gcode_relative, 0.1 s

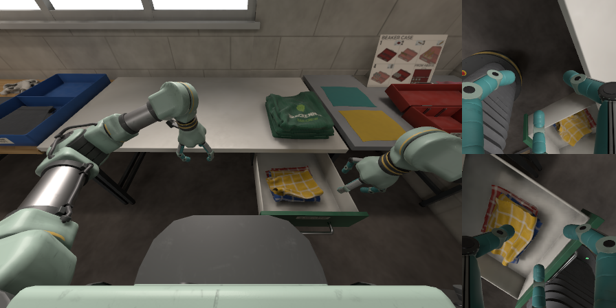R 378 -415 874, 23 0 -97, -97 0 -23, 73, tips 0 -45 146, 39 22 146, -39 22 146. L 488 120 905, 11 -4 -99, 99 0 11, 73, tips 0 45 147, 39 -22 147, -39 -22 147. Base. Head 0 49. Camera 103 -2 1342, 66 0 -75, 0 -100 0

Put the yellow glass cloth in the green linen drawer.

T1 G91 G1 X-0.6 Y-0.5 Z0.2 A0.0 B0.0 C0.0 S73.5
T2 G91 G1 X0.6 Y11.5 Z-0.3 A0.1 B0.4 C0.0 S73.7
